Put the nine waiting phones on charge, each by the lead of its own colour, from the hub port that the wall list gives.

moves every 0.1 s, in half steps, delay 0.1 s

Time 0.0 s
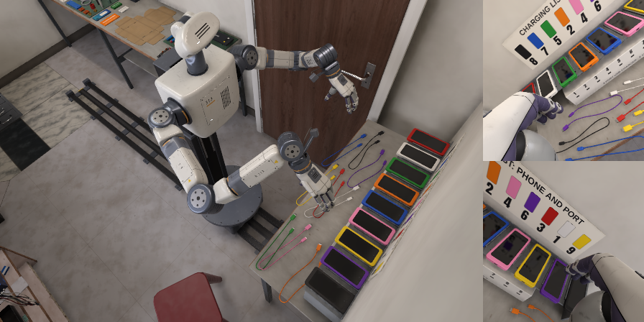C557 R540734368500600500575500434096t515488623i521606624m504606625r487607622l472604602e450722361 L579750478500600500425500566096t515512623i521394624m504394625r487393622l472396602e545754557

hold
L498506496499500502500
L485526482499500509500
L461560459498502520500
L430592432495504532500
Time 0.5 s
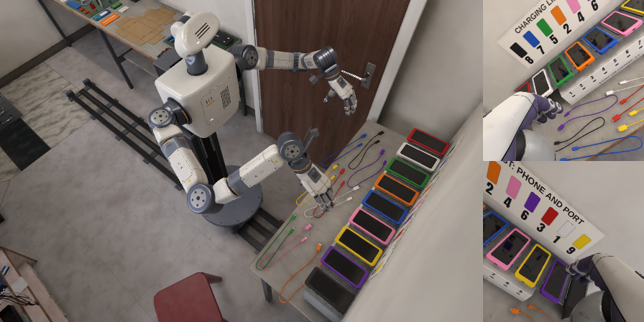C557 R540734368500600500575500434096t515488623i521606624m504606625r487607622l472604602e450722361 L577754476496600500425497566096t515512623i521394624m504394625r487393622l472396602e544755556

L396616412496504544500
L363624401496504551500
L339618398497506554500e449578436
L322600405498508552500e444572438
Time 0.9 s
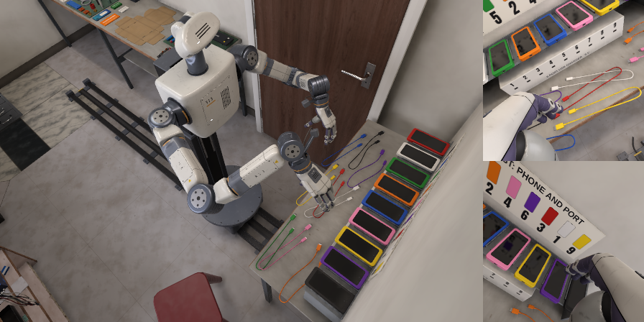C557 R540734368500600500575500434096t515488623i521606624m504606625r487607622l472604602e450722361 L552778457464593497431476568096t515512623i521394624m504394625r487393622l472396602e538769546

L323576419498508547500e442562441
L342550437500506539500
L380530456501504531500
L431514476500502516500
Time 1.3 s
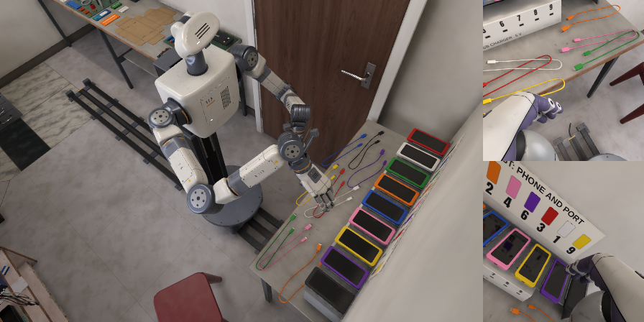C557 R540734368500600500575500434096t515488623i521606624m504606625r487607622l472604602e450722361 L517791442437578500446456572096t515512623i521394624m504394625r487393622l472396602e526782533

L473506491499502506500
hold
hold
hold
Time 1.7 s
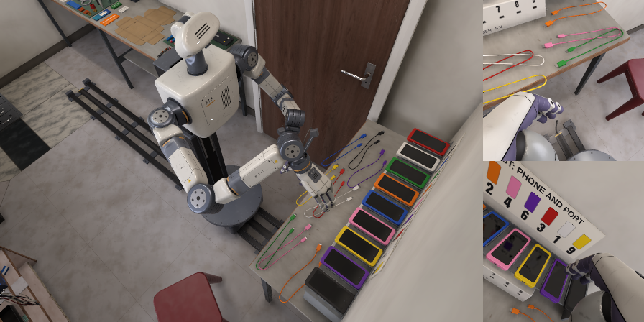C557 R540734368500600500575500434096t515488623i521606624m504606625r487607622l472604602e450722361 L510793440433574500449454573096t515512623i521394624m504394625r487393622l472396602e523785530

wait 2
Rm500499500
Ri498500500m500485500r500492501l500499501
Ri496500500m500453485r500462496l502480507
Ri495500500m501445465r502437471l505448498
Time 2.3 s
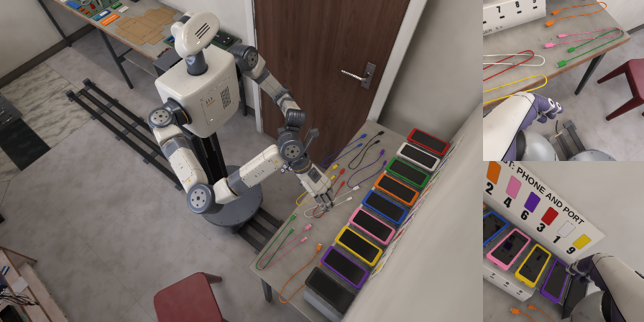C557 R540734368500600500575500434096t515488623i521606624m504602625r487605622l472604602e450722361 L511793440433574500449454572096t515512623i521394624m504394625r487393622l472396602e523785530

Rm502459453r502447450l507438471
Ri498500500m502483464r502474452l505459452
Rm501495483r501496473l502486462
Rm501498495l500500483
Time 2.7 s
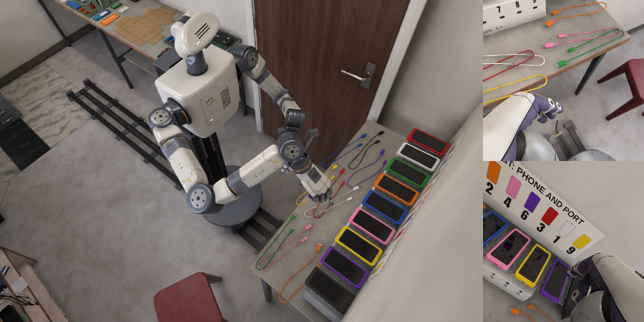C557 R540734368500600500575500434072t515488623i516604624m506545580r489540576l479538578e450722361 L511793440433574500449454572096t515512623i521394624m504394625r487393622l472396602e523785530

hold
R514510515501500498500t500511501i500489501r500500499l501501498
R542530543504498498500r500500499
R564546565506496497500t500513500i500487500
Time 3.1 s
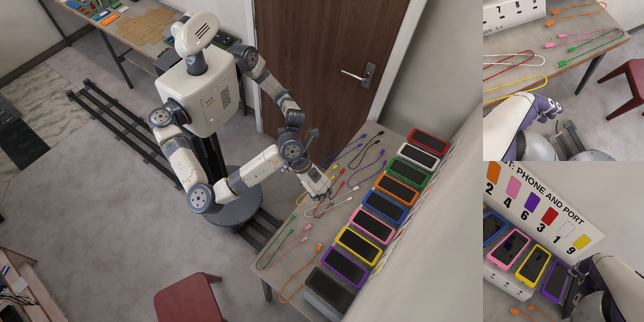C557 R541735369501600500575500434068t515490624i515602625m506543575r490540567l479538561e451722361 L510792440433574500449454572096t515512623i521394624m504394625r487393622l472396602e523785530

R574550572505496496500t500510496i499487489l500500499
R574550572506496494500t500512490i500486484
R570548570506496494500t501512484i501489485
R569550569507496495500t501510486i502490492e548514548
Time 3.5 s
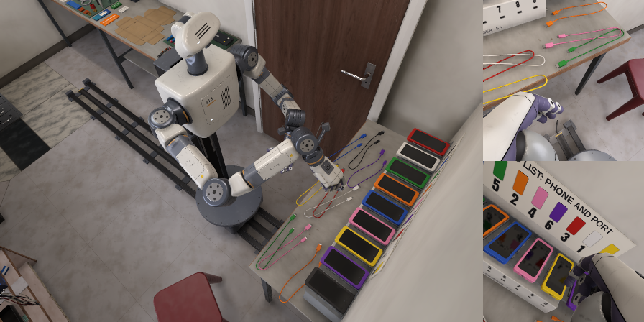C557 R555744383503600504577501436040t515507620i515581616m507543575r490540566l479539560e462727370 L511793440433574500449454572096t515512623i521394624m504394625r487393622l472396602e523785530

R569550569507496495500t501511491i502490497
R570548570506496494500t500509497i500497499
R572550571506496494500t500508498i501491497m500500498r500500499l500500499e547506559
R572550571506496494500t500501500i500498500m499500500r500500499l501500500e545480554
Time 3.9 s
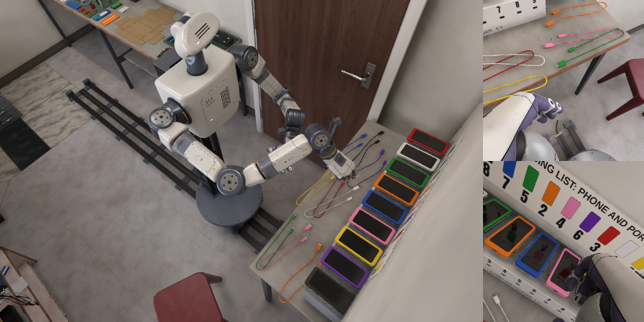C557 R570755398506599510579501439021t517521606i517571607m507543575r490540566l479539560e472730381 L511793440433574500449454572096t515512623i521394624m504394625r487393622l472396602e523785530

R570548570506496494500t501500500r500500501l501500500e545464554
R569548569506496494500t501501501m500500501r500500501e546460561
R570548568506496494500t500508498i501491497m500500499r500500499l500500499e547466575
R555536552505498496500t500502500i500500501m500501500r500500499l499500500e538476570
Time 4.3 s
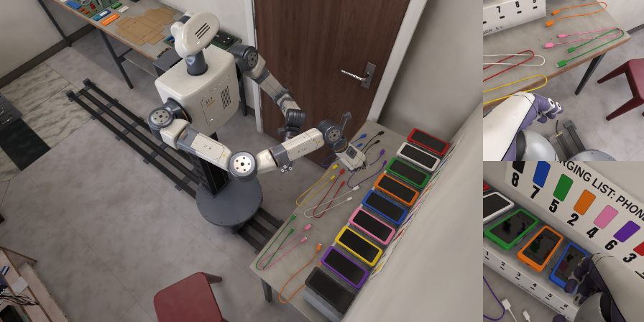C557 R585765413509599514581501441017t517524606i517568607m506543574r490540566l479539559e482725393 L511793440433574500449454572096t515512623i521394624m504394625r487393622l472396602e523785530

R529516526i500502501
Rt500497501m500500501r500500501l500500501
hold
hold
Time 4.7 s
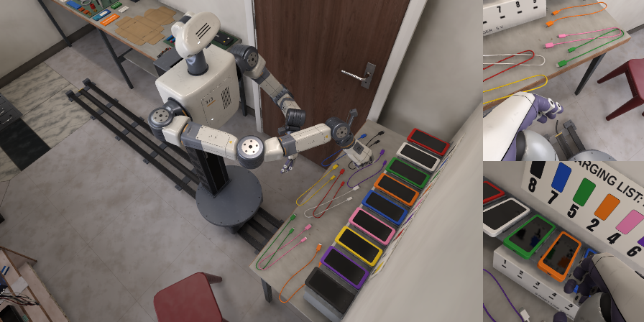C557 R592770421510598516581501442015t517526606i517568608m506544574r490540566l478539559e487722403 L511792440433574500449454573096t515512623i521394624m504394625r487393622l472396602e523785530

hold
hold
R502500501
hold
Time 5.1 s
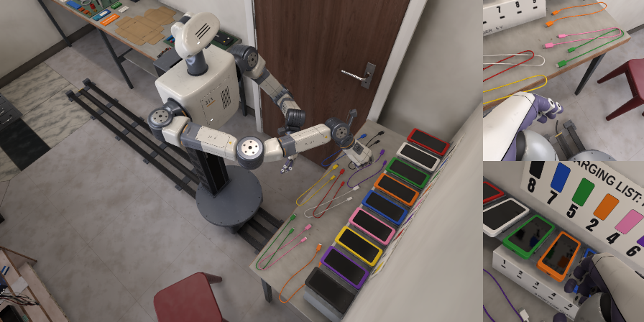C557 R592770421510598516581501442016t517525606i517568608m506543575r490540566l479539560e486722403 L511793440433574500449454572096t515512623i521394624m504394625r487393622l472396602e523785530

hold
hold
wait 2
R499500497
R498500496 B500500501
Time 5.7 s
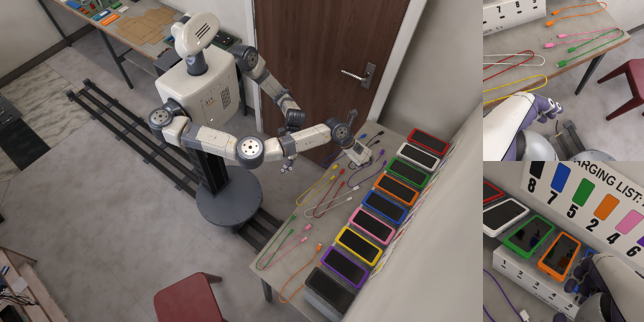C557 R592770421510598516581501442016t517525606i517568608m506543575r490540566l479539560e487722403 L511793440433574500449454572096t515512623i521394624m504394625r487393622l472396602e523785530

R498500496 B500500502
R499500495500502500500 B500500503
R498500492 B500500504
R496500491500502500500 B500500504
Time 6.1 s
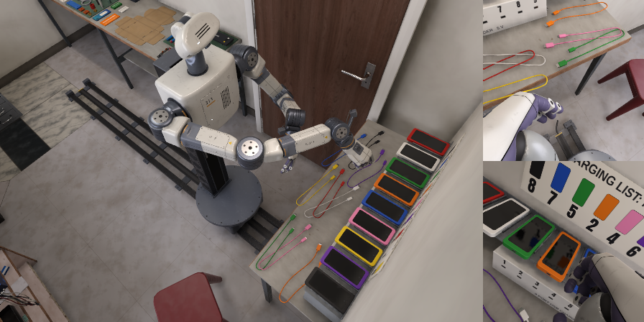C557 R592770420510598516581501442016t517525606i517568608m506543575r490540566l479539560e487722403 L511793440433574500449454572096t515512623i521394624m504394625r487393622l472396602e523785531

R494500490 B500500505
R494502487500502500500 B500500506
R493500484500504500500 B500500506
R495500485 B500500506
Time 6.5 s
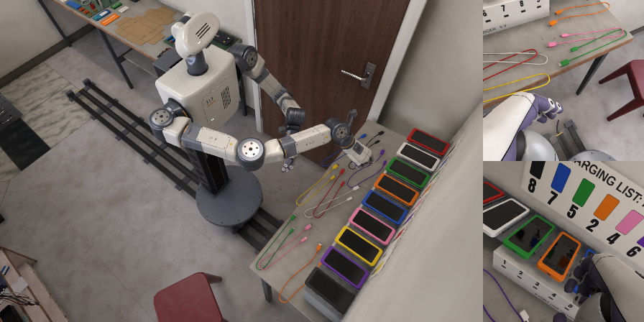C557 R592770421510598516582501442016t517525606i517568608m506543575r490540566l479539560e487722402 L511793441433574499447454571096t515512623i521394624m504394625r487393622l472396602e522785532

R493500484500502500500 B500500507
R492500482500502500500 B500500509
R491500479500504500500 B500500509
R491500479500504500500 B500500509
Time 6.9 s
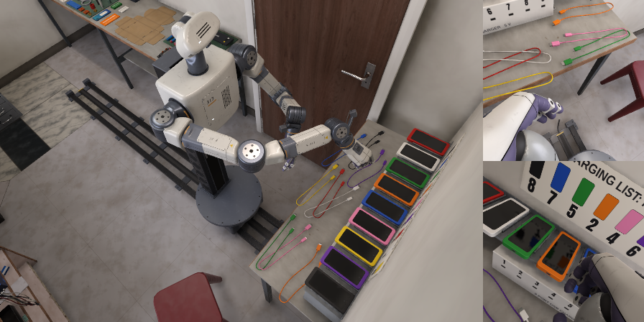C557 R592770420510598516582501442016t517525606i517568608m506543575r490540566l479539560e488722400 L512793443433574497446454570096t515512623i521394624m504394625r487393622l472396602e521785534

R490500478500504500500 B500500510
R489500475500504500500 B500500511
R489500475500504500500 B500500512
R490500473500506500500 B500500512
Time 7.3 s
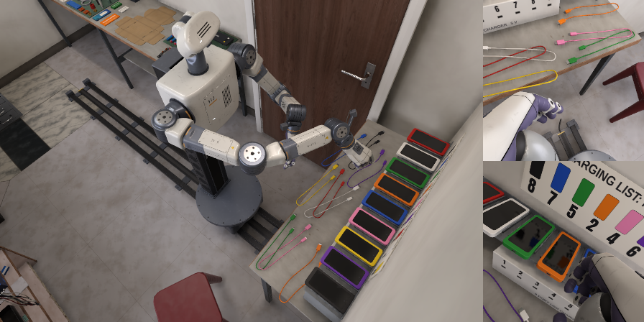C557 R592770420510598516582501442016t517525606i517568608m506543575r490540566l479539560e488723397 L514793445433574495444454569096t515512623i521394624m504394625r487393622l472396602e519785537

R487500474500506500500 B500500513
R487500470500506500500 B500500513
R486500469500504500500e487496474 B500500514
R485500466500506500500e486492471 B500500514
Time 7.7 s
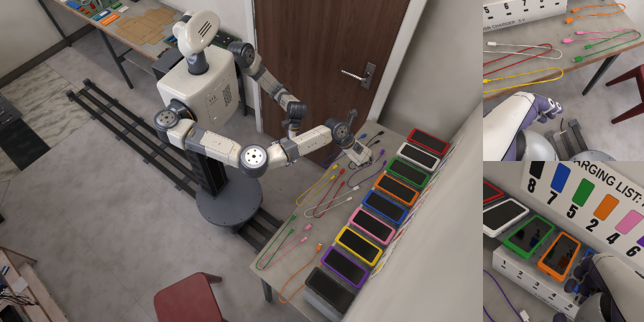C557 R592770421511598516581501442016t517525606i517568608m506543575r490540566l479539560e490723395 L515793448433574493441454567096t515512623i521394624m504394625r487393622l472396602e518785540

R484500468500506500500 B500500515
R485502466500506500500 B500500516
R486498464502506501500 B500500517
R484500463502506501500 B500500517
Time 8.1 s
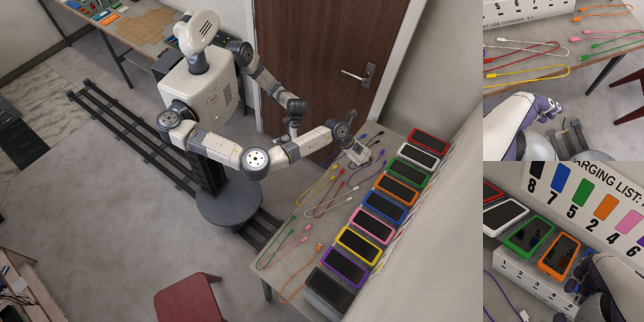C557 R592770421511598516581500442016t517525606i517568608m506543575r490540566l479539560e491722391 L517793452434574490439454564096t515512623i521394624m504394625r487393622l472396602e515785543

R482500462500508500500 B500500517
R482500460500508500500 B500500517
R482500460500508500500 B500500518
R481500457500506500500 B500500519
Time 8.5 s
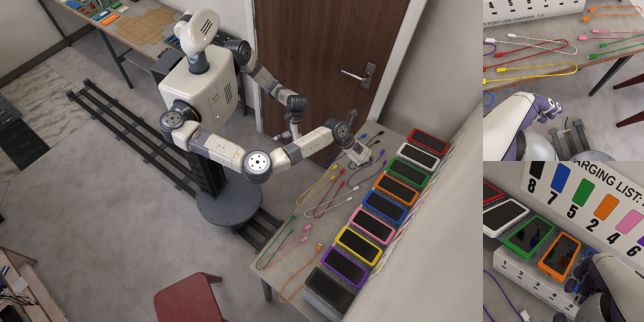C557 R592770421511598516581501442016t517525606i517568608m506543575r490540566l479539560e492723388 L519792456434574487435454561096t515512623i521394624m504394625r487393622l472396602e512785548

R481500457500506500500 B500500520
R481500457500508500500 B500500520
R479500456500510500500e479492467 B500500520
R479500456500508500500 B500500520
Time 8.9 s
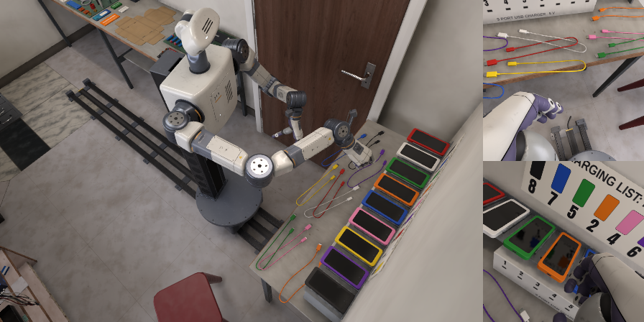C557 R592770421511598516582501442016t517525606i517568608m506543575r490540566l479539560e494724385 L520793461435574483432454557096t515512623i521394624m504394625r487393622l472396602e509785552

R479500453500508500500 B500500521
R479502453499508502500 B500500522
R480500451500510500500 B500500522
R478500450500510500500 B500500523
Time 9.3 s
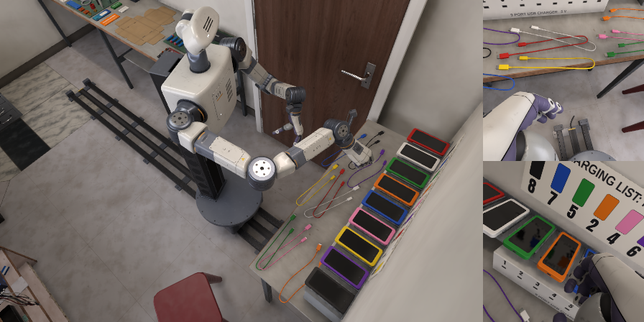C557 R592770421511598516582501442016t517525606i517568608m506543575r490540566l479539560e496723382 L522793467436574479429454553096t515512623i521394624m504394625r487393622l472396602e505785557

R476500449500508500500 B500500523
R477500448500508500500 B500500523
R477500448500510500500e477498468 B500500523
R477500448500510500500e475496467 B500500524
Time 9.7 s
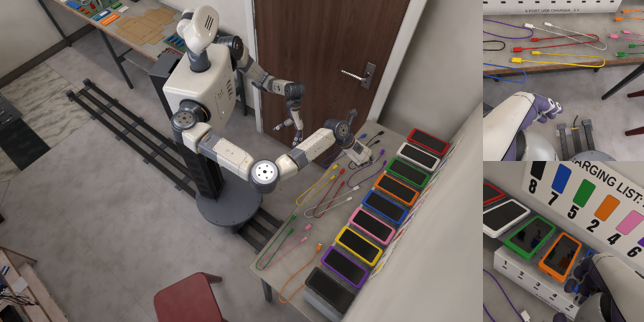C557 R592770421511598516582501442016t517525606i517568608m506543575r490540566l479539560e498724379 L523792473438574475425454548096t515512623i521394624m504394625r487393622l472396602e500785562

R477500448500510500500e475496467 B500500524
R475502447500510500500e473500466 B500500524
R474500446499510502500e472498465 B500500525
R475500444500510500500e472496465 B500500525
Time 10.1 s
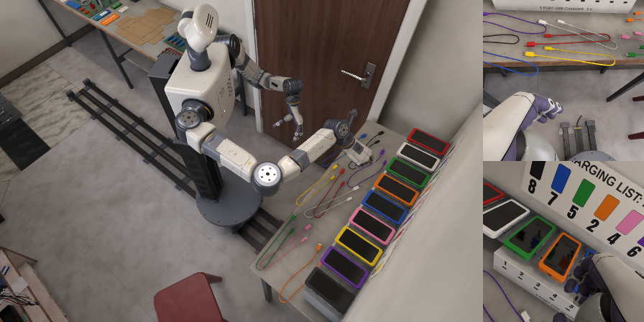C557 R592770421511598516581500442016t517525606i517568608m506543575r490540566l479539560e500723377 L524793479440574471422454543096t515512623i521394624m504394625r487393622l472396602e494785566

R475500447500508500500 B500500525
R476500445500508500500 B500500525
R475500444502510501500 B500500525
R475500444500510500500 B500500525
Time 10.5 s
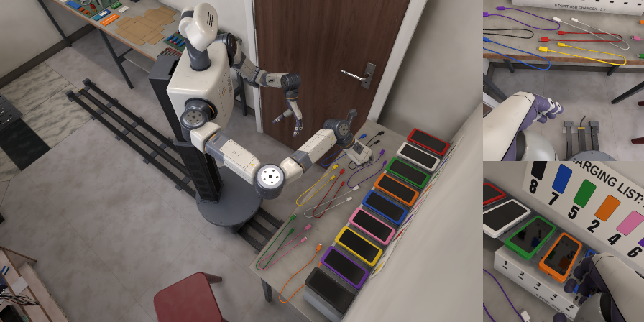C557 R592770421511598516582500443016t517525606i517568608m506543575r490540566l479539560e502723374 L524792486442574466419454537096t515512623i521394624m504394625r487393622l472396602e488785571

R475500444500510500500 B500500526
R475500444500512500500 B500500527
R475500444499512502500e467490465 B500500526
R474500441499510502500 B500500526
